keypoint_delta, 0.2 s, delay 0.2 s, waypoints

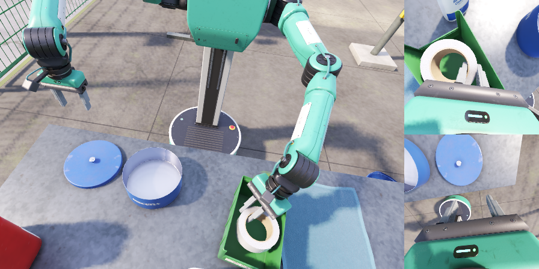R -359 536 521, 1 100 0, -99 1 13, 70. L 192 639 221, -42 88 -23, -50 -1 86, 21. Camera 755, 7 78 62, 100 -9 0

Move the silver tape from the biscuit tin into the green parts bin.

R501500501498500499498499500 L499572501513500479492500517
